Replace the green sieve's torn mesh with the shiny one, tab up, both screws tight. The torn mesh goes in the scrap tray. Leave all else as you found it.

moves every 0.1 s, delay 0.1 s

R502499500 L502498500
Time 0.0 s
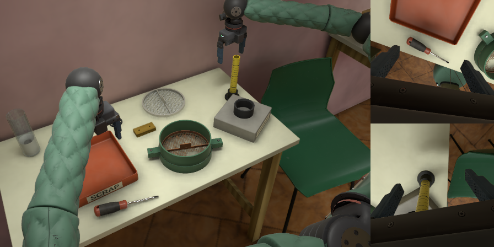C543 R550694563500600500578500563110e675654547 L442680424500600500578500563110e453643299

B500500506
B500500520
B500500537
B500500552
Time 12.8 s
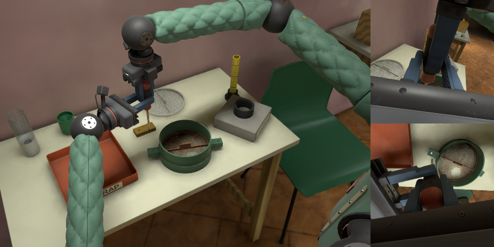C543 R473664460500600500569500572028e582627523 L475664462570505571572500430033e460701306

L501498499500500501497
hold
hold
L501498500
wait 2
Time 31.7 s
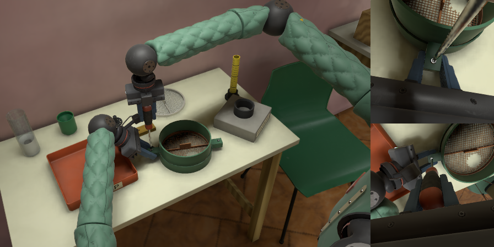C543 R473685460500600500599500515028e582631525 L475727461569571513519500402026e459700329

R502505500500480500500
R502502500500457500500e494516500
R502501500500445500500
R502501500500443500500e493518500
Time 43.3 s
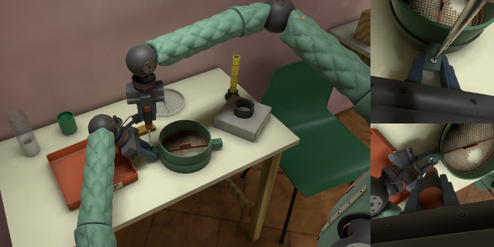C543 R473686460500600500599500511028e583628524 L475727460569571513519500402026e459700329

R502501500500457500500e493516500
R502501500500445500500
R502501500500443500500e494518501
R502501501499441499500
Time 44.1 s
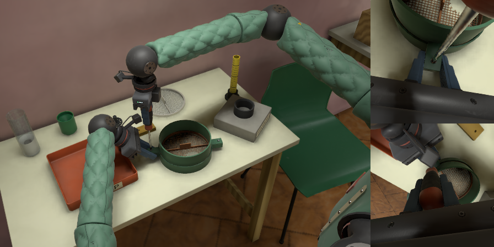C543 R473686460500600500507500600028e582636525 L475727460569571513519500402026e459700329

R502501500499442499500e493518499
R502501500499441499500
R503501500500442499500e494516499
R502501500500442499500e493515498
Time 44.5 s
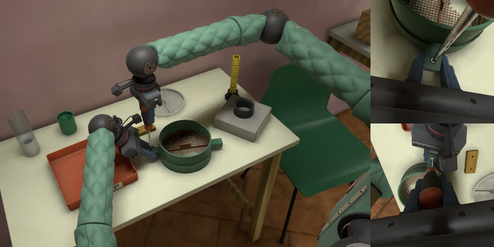C543 R473686460500600500432499574028e581640526 L475727460569571513519500402026e459700329

R502501500500442499500
R502501500500442499500e494514498
R502501501500443499500
R502501501500443499500e493512497
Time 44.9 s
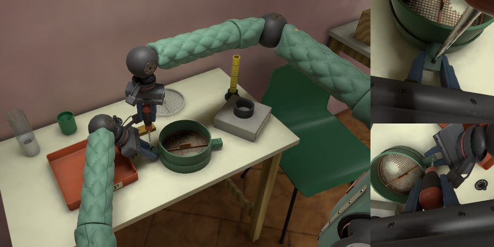C543 R473686460499600501400499502028e580643526 L475727460569571513519500402026e459700329

R502501501500443499500
R502501500500442499500e495511498
R502501500501442499500
R502501500501441499500
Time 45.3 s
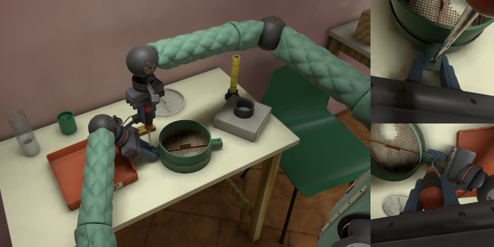C543 R473686460499600500429499429028e580646527 L475727461569571513519500402026e459700329

R502501501500442499500e494511497
R502501501500441499500
R502501500501445499500
R502501500501464500500
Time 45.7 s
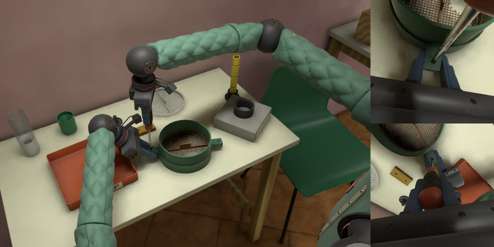C543 R473686460499600500502500400028e579649527 L475727461569571513519500402026e459700329

hold
hold
hold
R502497501
R502493501501503499500
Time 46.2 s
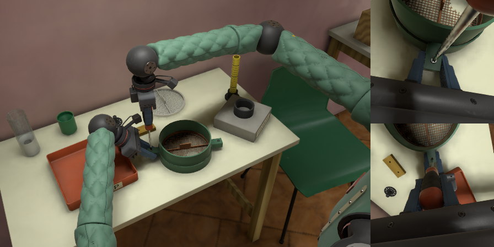C543 R473686460499600500523500403028e579650527 L475727461569571513519500402026e459700329

R502492501501522499500e496495496
R502495500500542500500e497495497
R502497500500554501500e498496498
R502499500500556500500
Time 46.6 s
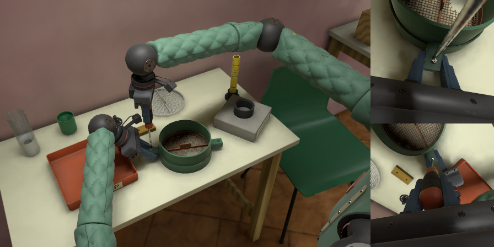C543 R473684460500600500485500401028e579647526 L475727461569571513519500402026e459700329

R502498500500558500500e497498497
R502499500500557500500
R502498500500558500500e497496497
R501498500500557500500
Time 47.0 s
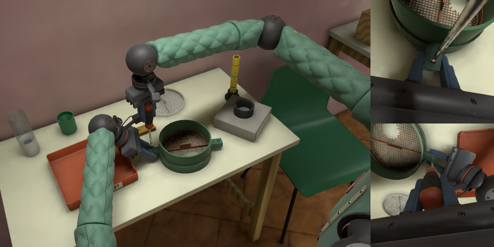C543 R473685460500600500417500444028e580645526 L475727461569571513519500402026e459700329

R502497500500556500500e497496497
R502499500500557500500
R502498501500557500500e499496498
R502498500500557500500
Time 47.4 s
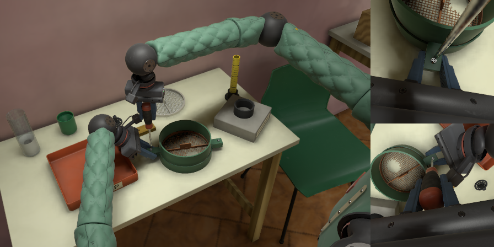C543 R473685460501600500402501520028e580642526 L475727461569571513519500402026e459700329

R502497500500558500500e498495497
R502499500500557500500
R501498500500557500500e498495497
R501498500500557500500
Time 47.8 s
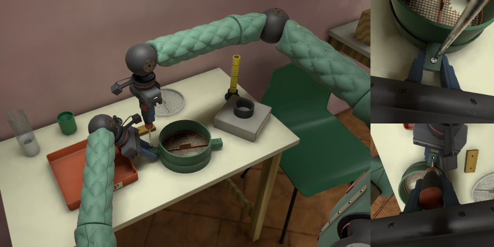C543 R473685460501600500447500585028e581639526 L475727461569571513519500402026e459700329

R501497500500557501500e497493496
R502499500500557500500
R502498500500557500500e497494496
R501499500500557500500
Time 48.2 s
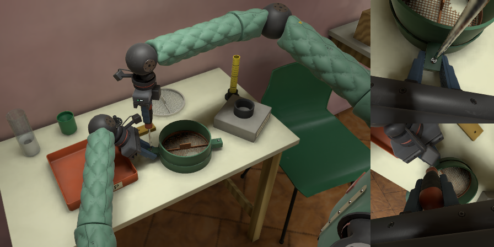C543 R473684460501600500535500594028e582633525 L475727461569571513519500402026e459700329

R501498500500557501500e496493495
R502498500500557500500
R502497500500557500500e498491495
R501499500500554500500
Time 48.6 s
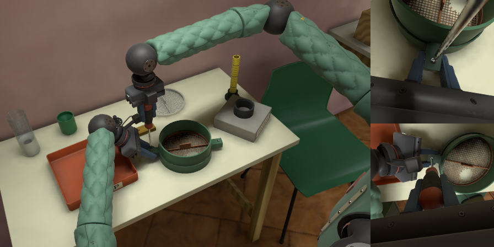C543 R473684460500600500587500550028e583629524 L475727461569571513519500402026e459700329

R501502500500536501500
R501506500500510501500
R502505500500480500500e494512500
R502501500500457500500e493515500
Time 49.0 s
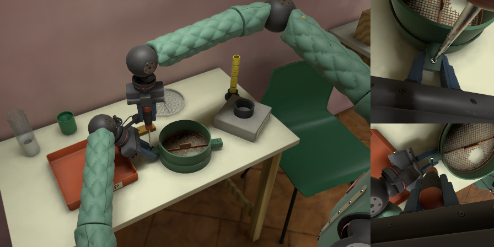C543 R473686460500600500599500515028e583627524 L475727460569571513519500402026e459700329

R502501500500445500500
R502501500500442500500e493520501
R502501501500441499500
R502501500499441499500e493519500
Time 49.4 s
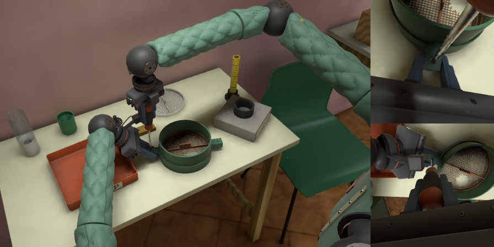C543 R473686460499600500563500577028e582631525 L475727460569571513519500402026e459700329

R502501501499441499500
R502501500500441500500e494516500
R502501500500442499500
R502501500500442499500
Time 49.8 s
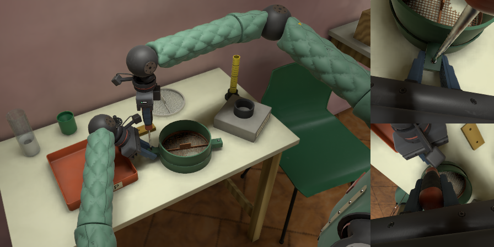C543 R473686460499600500487500599028e582636526 L475727460569571513519500402026e459700329

R502501501499442499500e493517499
R502501501499442499500
R502501500500442499500
R502501500500441499500e492515497
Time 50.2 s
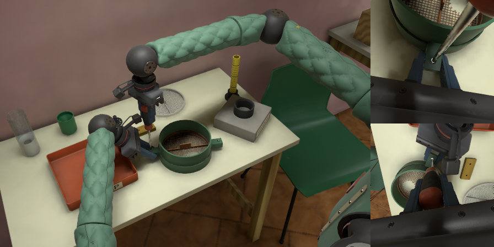C543 R473686460500600500420500559028e581640526 L475727460569571513519500402026e459700329

R502501500500441499500
R503501500500441499500e494513498
R503501500500443499500
R502501501500443499500e493512497
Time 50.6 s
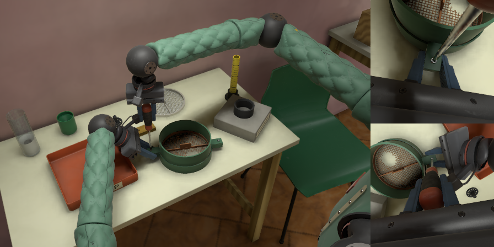C543 R473686460499600501404499472028e580644527 L475727460569571513519500402026e459700329

R502501501500442499500
R502501501500441499500e494510497
R502501500501441499500
R502501500501441499500
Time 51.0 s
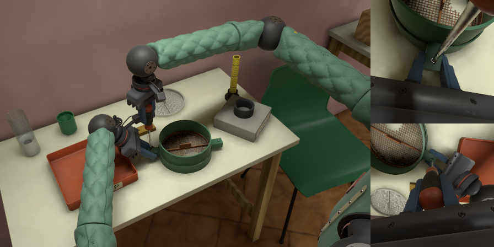C543 R473686460499600500445499417028e580646527 L475727460569571513519500402026e459700329

R502501500501442499500e494511497
R502501501500446499500
R502501501500463499500
hold
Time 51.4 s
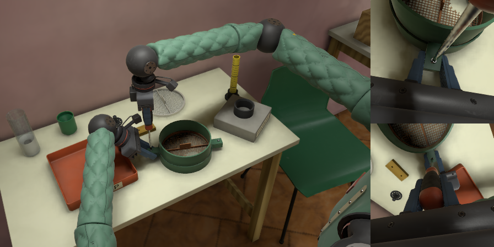C543 R473686460499600500518500402028e579648527 L475727460569571513519500402026e459700329

hold
hold
R502497500
R502493501501503499500
R502492501501522500500
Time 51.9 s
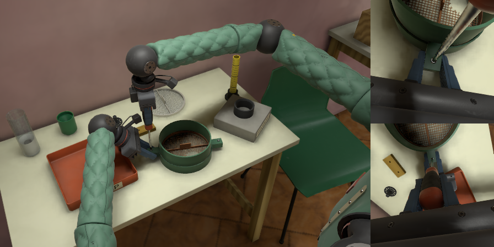C543 R473686460500600500523500403028e579649527 L475727461569571513519500402026e459700329

R502495500500543500500e497496497
R502498500500553500500e497496497
R502498500500556500500
R502498500500558500500e498499498
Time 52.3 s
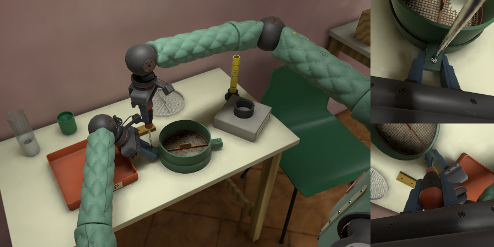C543 R473684460500600501465501406028e579646526 L475727461569571513519500402026e459700329

R502498500500557500500
R502498501500558500500e497496497
R502499500500558500500
R502498500500557500500e497497497
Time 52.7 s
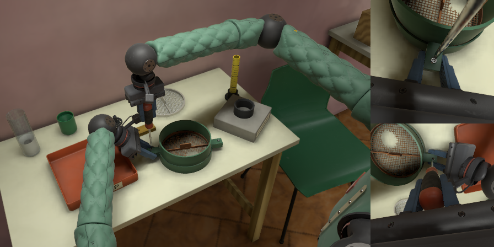C543 R473684460501600500408501462028e580644526 L475727461569571513519500402026e459700329

R502498500500556500500
R502498500500556500500e498495497
R502498500500558500500
R501497500500557500500e498494497
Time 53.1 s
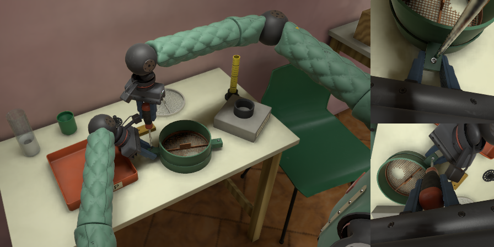C543 R473684460501600500408501539028e580641526 L475727461569571513519500402026e459700329

R502498500500558500500
R502498500500557500500
R502499500500556500500e497495496
R501498500500557500500
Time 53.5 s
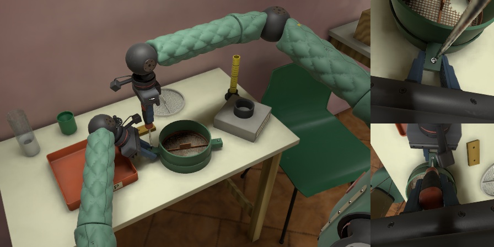C543 R473684460501600499465501594028e581637526 L475727461569571513519500402026e459700329

R501498500500558500500
R501498500500557500500e497493496
R501499500500558500500
R502497500500557500500
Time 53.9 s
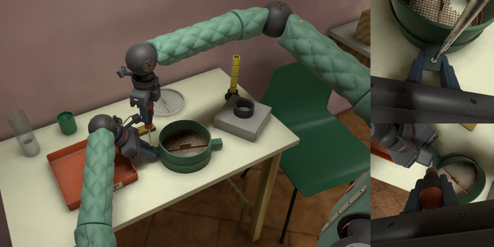C543 R473684460500600499544500590028e582632525 L475727461569571513519500402026e459700329

R502498500500557500500e497493495
R501498500500556500500
R501499500501554500500e497491494
R501502500500535501500
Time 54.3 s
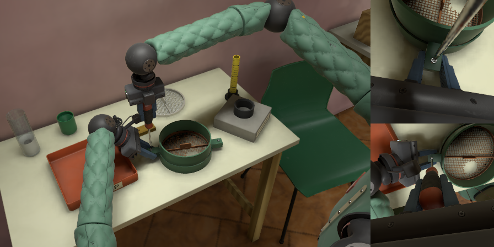C543 R473685460500600500598500521028e583626523 L475727460569571513519500402026e459700329

R502505500500510501500
R502505500500480500500
R502501500500457500500e492517500
R502501500500445500500
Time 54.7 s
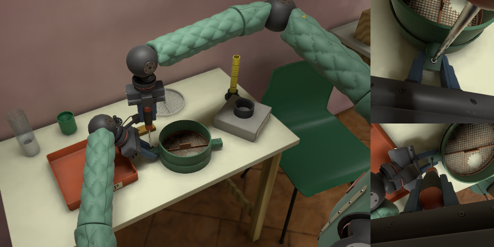C543 R473686460500600500596500529028e583627524 L475727460569571513519500402026e459700329

R502501500500442500500e493519501
R502501501500443499500
R502501500500443499500e492519500
R502501500499442499500
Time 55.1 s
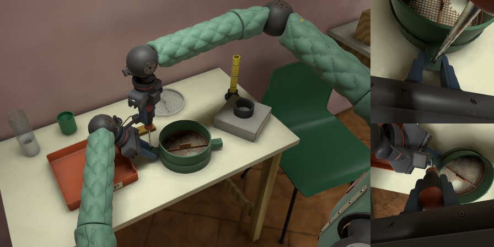C543 R473686460499600500545500589028e582631525 L475727460569571513519500402026e459700329

R502501501499442499500e494517500
R502501501499442499500
R502501500500443499500
R502501500500443499500e493517499
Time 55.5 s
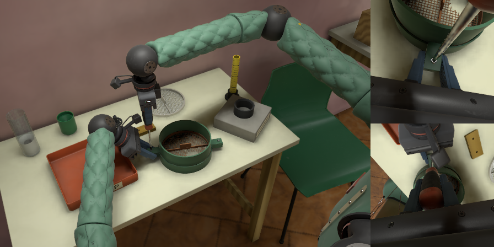C543 R473686460500600500467500594028e582636526 L475727460569571513519500402026e459700329

R502501500500443499500
R502501501500443499500e495513499
R502501500500442499500
R502501501500442499500e495514499
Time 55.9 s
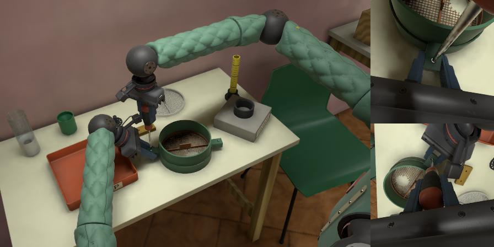C543 R473686460500600500409500541028e581640526 L475727460569571513519500402026e459700329

R502500500500442499500
R502500500500442499500e494513498
R502500500500441499500
R502500501500442499500e495511498
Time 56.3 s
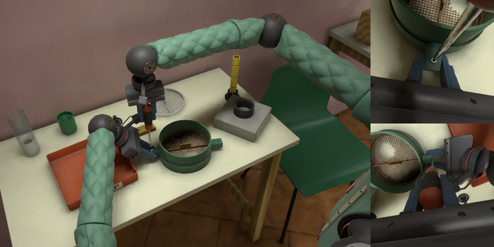C543 R473686460500600500407500463028e580644526 L475727460569571513519500402026e459700329

R502500501500442499500
R502500500500442499500
R502500500501442500500e494510497
R502500500501442500500
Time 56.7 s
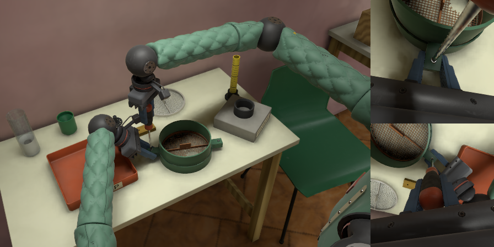C543 R473686460500600500463500407028e579647526 L475727460569571513519500402026e459700329

R502500500500446500500
R502500501500465499500
R502500501500485500500
hold
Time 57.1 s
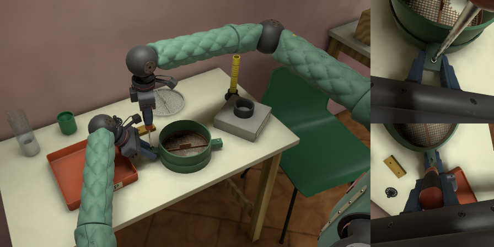C543 R473686460500600500523500403028e579649527 L475727460569571513519500402026e459700329

hold
R502493500501502499500e496496496
R502486500501507499500
R502477500500524499500
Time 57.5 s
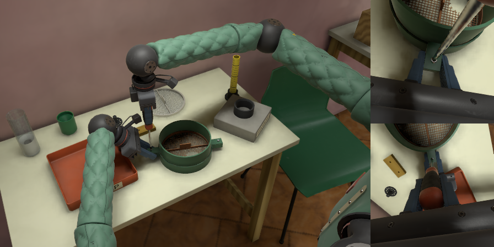C543 R473685460500600500522500402028e579649527 L475727460569571513519500402026e459700329

R503473500500541500500e497487495
R506471501500550500500e501482497
R510471502500552500500
R516476503500553500500
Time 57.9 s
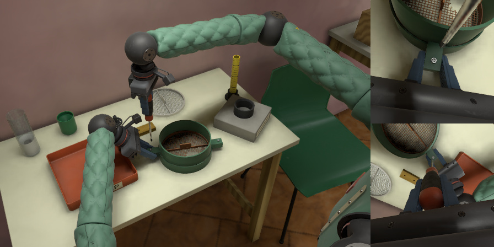C543 R475673460500600500457500410028e581639526 L475727460569571513519500402026e459700329

R522482504500554500500e512488506
R526490506500554500500e517490510
R528493506500554500500e519492511
R528497506500552500500e518495511
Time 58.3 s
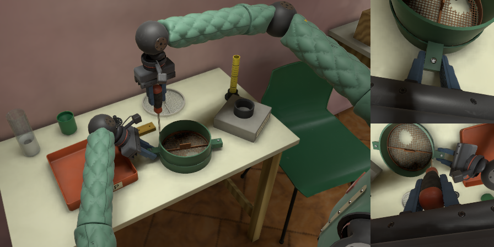C543 R484669462500600500407500464028e589633530 L475727460569571513519500402026e459700329

R529498505500554500500e520494511
R529499506499554500500e521493511
R529498506499552500500e520494510
R529498506500554499500e521493510
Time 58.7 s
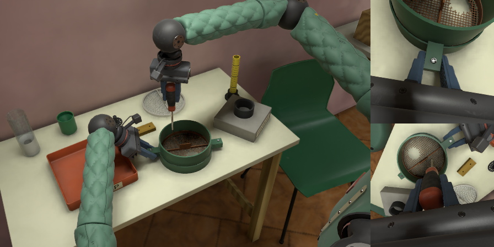C543 R494669464500600500404500528028e596630534 L475727460569571513519500402026e459700329

R529498505500553499500e520492508
R528498505500554500500e522491508
R529498506500554500500e523491508
R529498506500554500500e524491508
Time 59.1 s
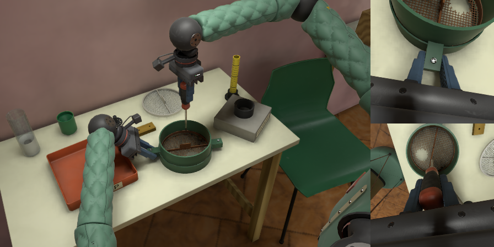C543 R505668466500600500450500586028e607625537 L475727460569571513519500402026e459700329

R529498506499553500500e524491507
R529498506499553500500e524491506
R529498506500554500500e524490505
R528499505500553500500e523490504
